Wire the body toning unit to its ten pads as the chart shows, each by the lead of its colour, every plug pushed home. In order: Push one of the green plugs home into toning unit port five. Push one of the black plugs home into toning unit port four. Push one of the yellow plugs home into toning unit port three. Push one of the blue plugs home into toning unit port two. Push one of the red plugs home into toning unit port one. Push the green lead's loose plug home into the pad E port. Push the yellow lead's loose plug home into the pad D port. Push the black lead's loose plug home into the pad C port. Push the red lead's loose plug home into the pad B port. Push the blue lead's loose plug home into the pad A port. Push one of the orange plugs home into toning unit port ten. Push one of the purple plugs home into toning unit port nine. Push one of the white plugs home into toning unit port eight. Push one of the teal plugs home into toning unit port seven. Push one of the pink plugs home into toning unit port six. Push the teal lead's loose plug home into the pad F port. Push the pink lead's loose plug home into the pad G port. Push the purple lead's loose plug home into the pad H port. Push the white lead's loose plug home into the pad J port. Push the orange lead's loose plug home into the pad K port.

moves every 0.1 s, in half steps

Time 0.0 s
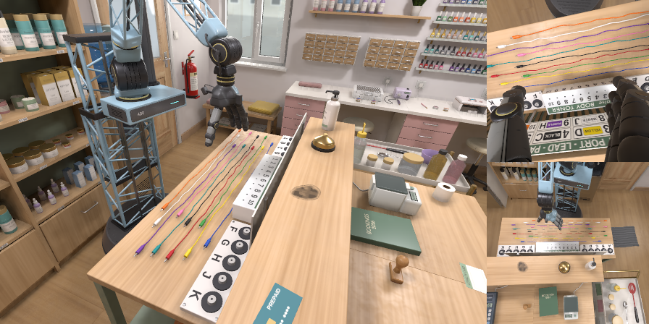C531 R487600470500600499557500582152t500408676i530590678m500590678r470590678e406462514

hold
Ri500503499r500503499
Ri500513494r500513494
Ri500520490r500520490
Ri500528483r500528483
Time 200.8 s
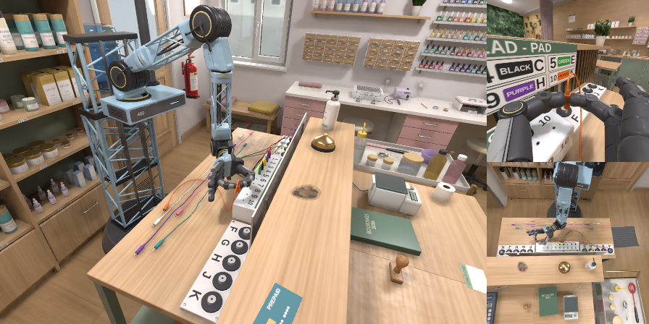C531 R501633430527504404404500473003t500485658i530595676m500512660r470595676e472516508

R528524517498500500500
R526520516
R519516512e508516497
Re502506496
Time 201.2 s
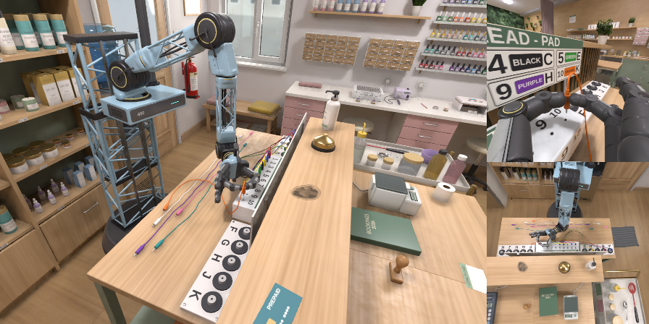C531 R506637433527503404404500473003t500485658i530595676m500512660r470595676e476521510

R502502500
R502500500500498500500
hold
hold
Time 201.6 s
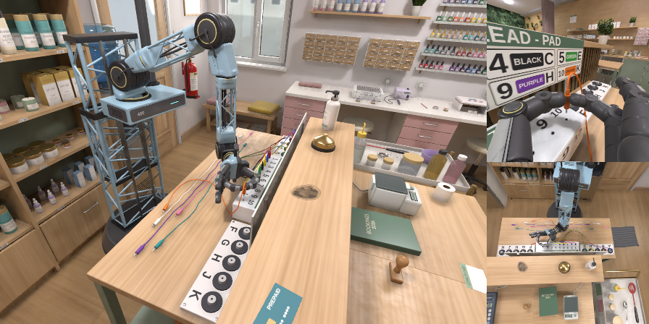C531 R506637433527503404404500472003t500485658i530595676m500512660r470595676e476521509

hold
hold
R498504502t500510494i500501500m500484490r500501500
R497510506t500514491i500502499m500477484r500502499
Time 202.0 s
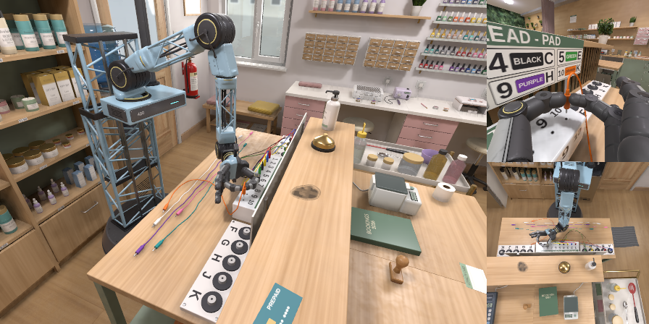C531 R505637433528503404404500472003t500485658i530596676m500512660r470596676e476521509

R497512508t500515490i500501500m500475483r500501500
R497512506t500516490i500499500r500499500
R498510502502500500500
R500508496
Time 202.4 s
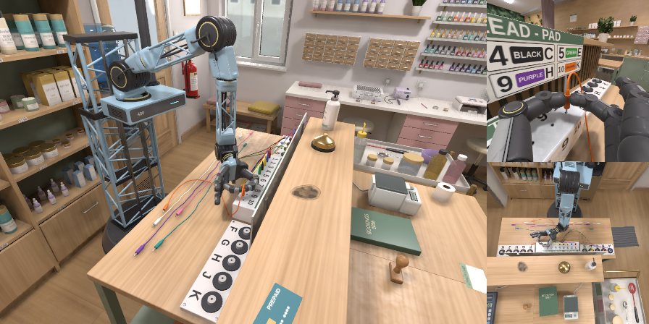C531 R505640434528504404404500472003t500485658i530595676m500512661r470595676e477523510

R501506494
R501508494
hold
R500506500
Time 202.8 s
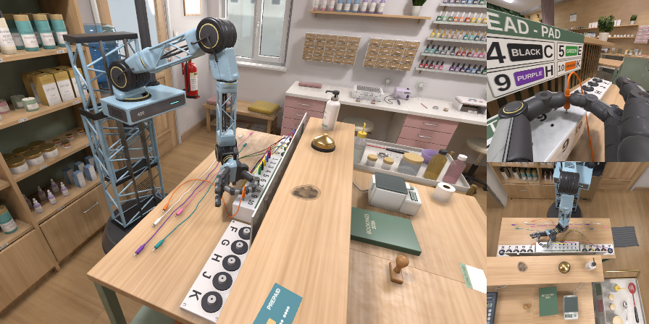C531 R505641433528504404404500472003t500485658i530595676m500512661r470595676e477524509

R498506502
R499508506
R497510506
R499510506
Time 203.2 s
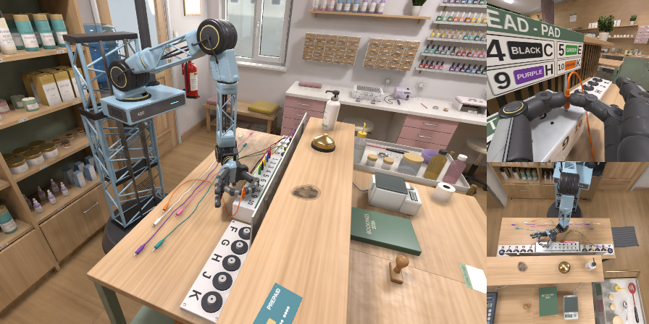C531 R505642433528503404404500472003t500485658i530595676m500511661r470595676e478526509

R498508504
hold
hold
hold
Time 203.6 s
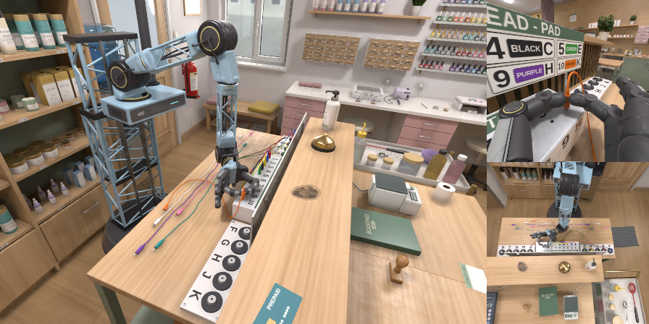C531 R505643433527503404404500473003t500485658i530595676m500511661r470595676e478526509

hold
R498506504
R498512504
R498516504
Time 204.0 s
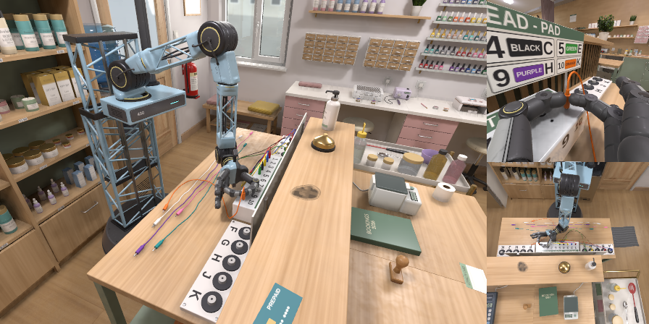C531 R505643433527503404404500473003t500485658i530595676m500511661r470595676e479527509

R498518504e503514494
R498522504t500517489i500499500m500474482e503516492
R498522504
R499520506
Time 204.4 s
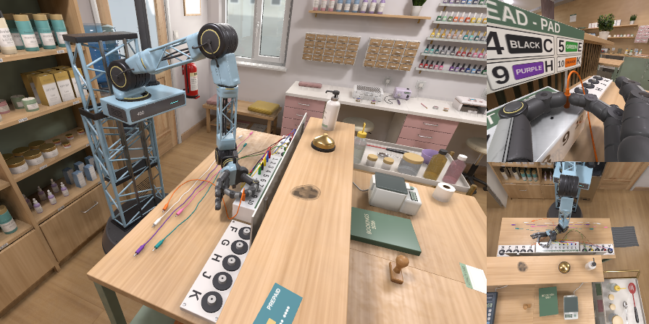C531 R505645433528503404404501472003t500485659i530594676m500511661r470595676e479529508

R498522504
hold
hold
hold
R498506504t500515490i500504499m500476483r500503499
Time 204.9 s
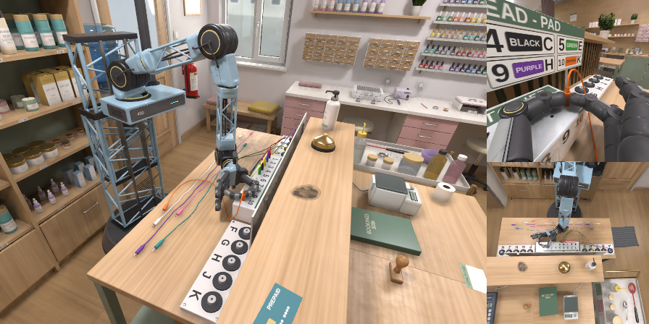C531 R505646433528503404404501472003t500485659i530594676m500511662r470595676e479529508

R498500504t500507494i500512494m500488490r500514493
R498498504t500498498i500521488m500502497r500518490
Rt500494499i500521487m500507498r500521486
Rt500494500i500516489m500508499r500518487
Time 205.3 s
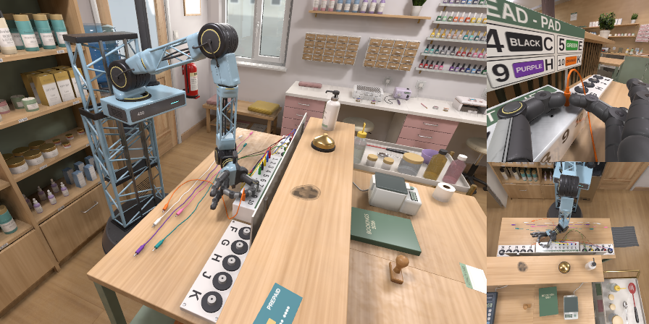C531 R505645434528504404404500472006t500483658i530613666m500513659r470612666e479528508

Rt500495500i500511491
R500500500t500498500m500502501
Rr500502498
R500498502
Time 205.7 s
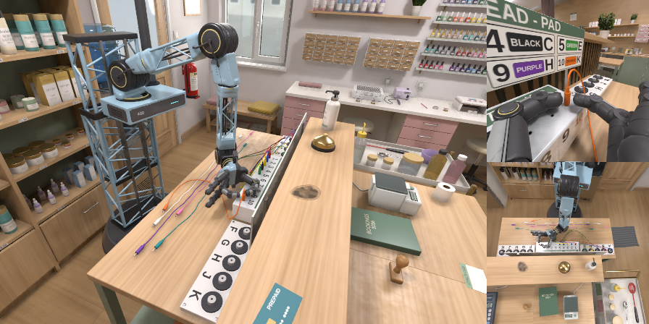C531 R505645434528504404404500472016t500479658i530624657m500519660r470624657e479528508

R497494510
R494488521
R491482533500502502500
R490474545504502502500e492464519
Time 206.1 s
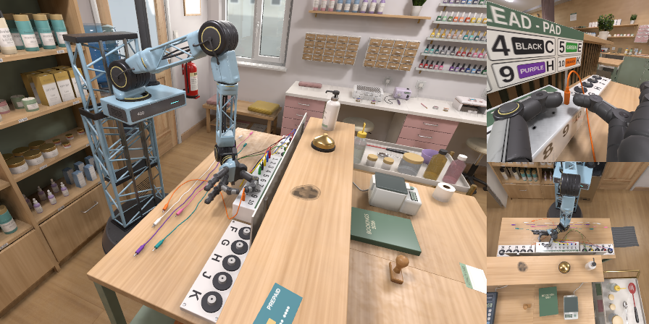C531 R504643438527504404404500473016t500479658i530624657m500519660r470624657e479526511

R492456567512506503500e477428528
R492442589520512504500t500501500m500499500e462398542
R494444605531516505500i500500501m500498499r500500501e448384549
R497456613539518504500m500499500e438386546
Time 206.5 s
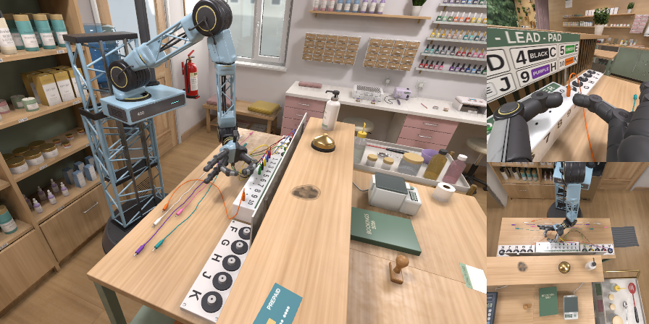C531 R502635452522515404403500477015t500479658i530624657m500518660r470625657e472507518

R497468619545518504500t500501500e433394540
R496478627548520501500e433406534
R496488633552520499500e434418528
R496498633554520499500i500500499e439432518
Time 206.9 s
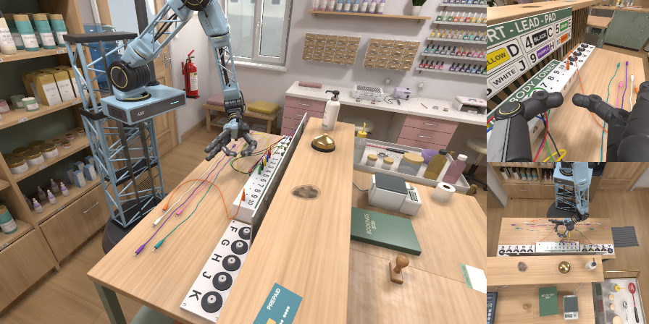C531 R501629481509548413400504492014t500480658i530624657m500517660r470624657e459488526

R496502629554522499500e445446509
R498504629554522499500i500501499e448456501
R498506629554520499500e451464493
R496506629556520499500e456472484
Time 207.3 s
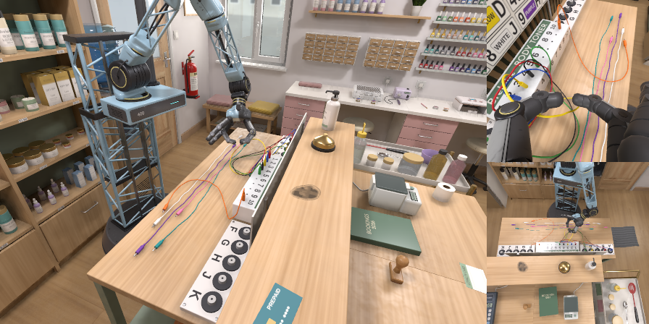C531 R499631508499576435401506508014t500480658i530625656m500517660r470624657e449479527

R496506627556520499500e464480475
R496508629556520497500e471488467
R496516629554520497500
R494528629552520497500
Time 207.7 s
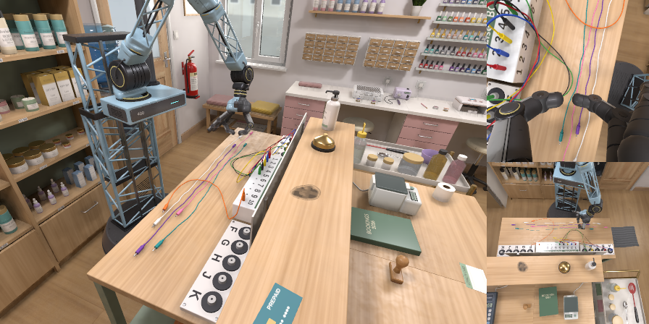C531 R498633533494593463402502522014t500480658i530625657m500517660r470624657e443476523

R495544621548518497500
R496556607540516496500
R496564591530514497500
R495566575522510498500
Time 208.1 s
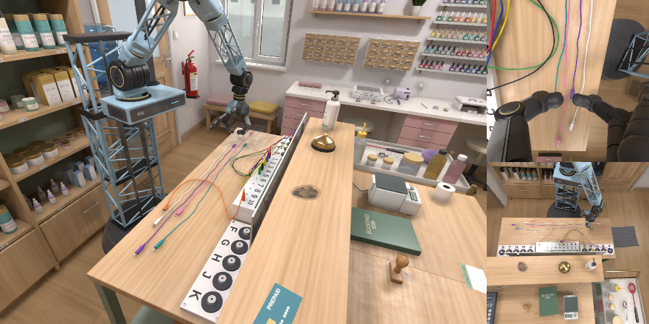C531 R496644559493600494406496535014t500480658i530625657m500517660r470624657e450483518

R495562557516506497500
R498550538510504497500
R498534522
R499516510
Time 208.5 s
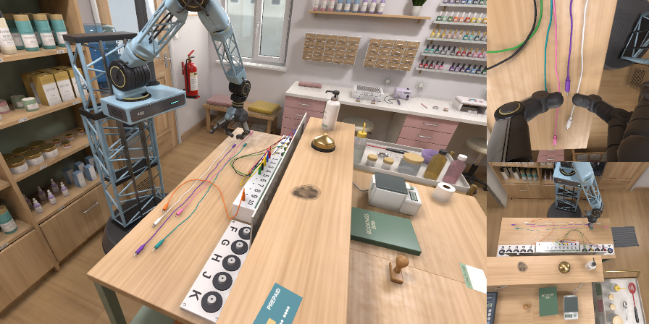C531 R496654568494600501407495537014t500480658i530625657m500517660r470624657e458489520

hold
hold
hold
hold
hold
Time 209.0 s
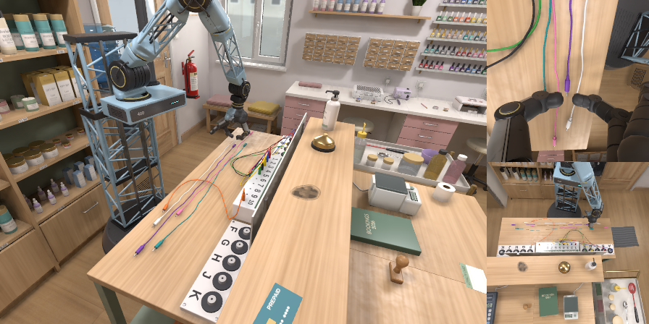C531 R496655568495600501407495537014t500480658i530625657m500517660r470624657e458489520

R496516496502500500500
R493534491
R493544489
R495540492
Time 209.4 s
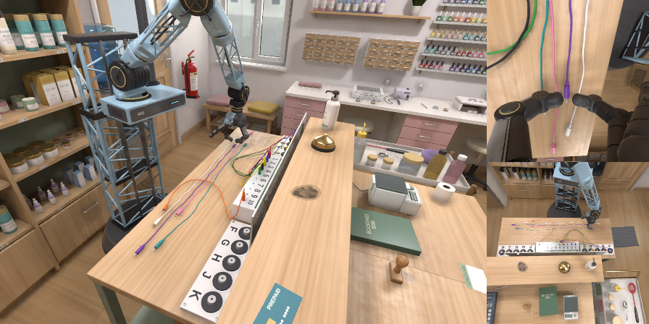C531 R495661567495600502407494537014t500480658i530625657m500517660r470624657e461493520

R496532498500502498500
R498522498
hold
R500502500
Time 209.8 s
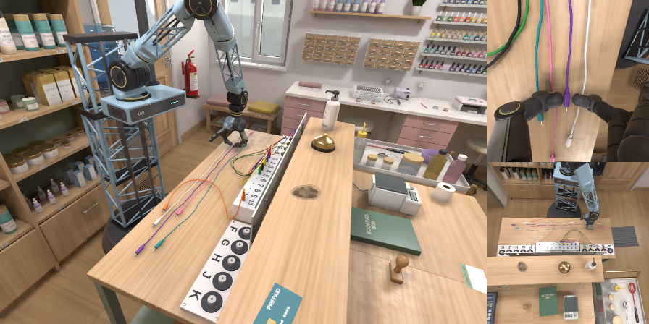C531 R494666567495600502408495538014t500480658i530625657m500517660r470624657e464495522

hold
R500500500
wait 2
R500502500
R500504500
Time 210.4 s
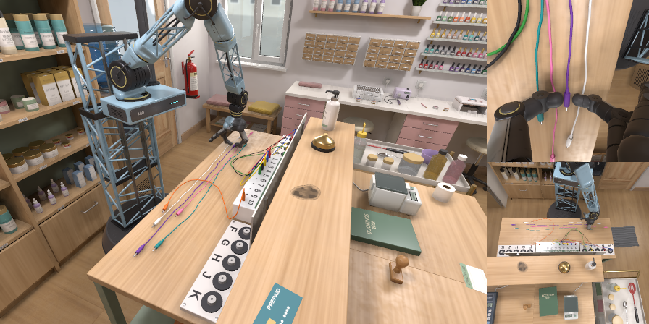C531 R494666567495600502408495538014t500480658i530625657m500517660r470624657e464495522

R500506500
hold
hold
R498502500
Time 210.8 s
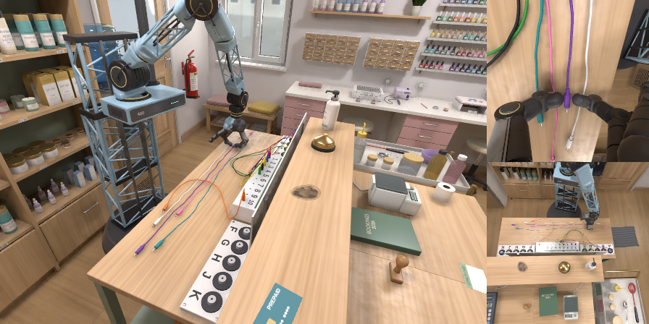C531 R495666567495600502408495538014t500480658i530625657m500517660r470624657e465496522

Rt500503500m500496500
Rt500505500m500495500
Rm500495500
R500500498t500504500m500495500
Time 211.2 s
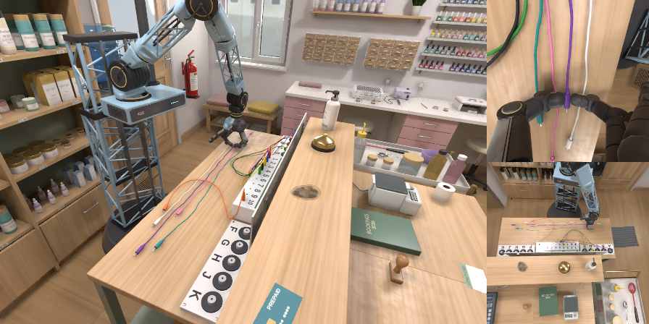C531 R494667567495600502408495538006t500484658i530625657m500513660r470624657e465496523

Rt500499500m500495500
Rt500501499i500498502m500495497r500499501
R500502500t500503498i500494505m500494496r500495504
Ri500493506m500495497r500494505
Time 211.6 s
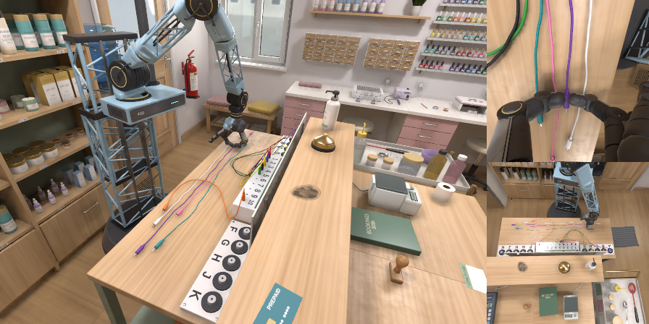C531 R494667566495600502408495538004t500484658i530623659m500511660r470623659e465496522

Ri500493506m500494497r500494505
Rt500504498i500492506r500493506
Rt500505498m500493497r500493505
Ri500495504m500492496r500495503
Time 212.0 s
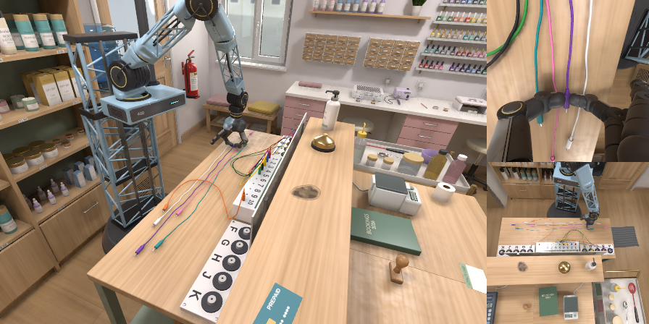C531 R494667566495600502408495538004t500484658i530613666m500511660r470615665e465496522

Rt500506497i500494504
Rm500490495r500495503
Rt500507497i500497502r500492505
R500494500i500496502m500489494r500492505
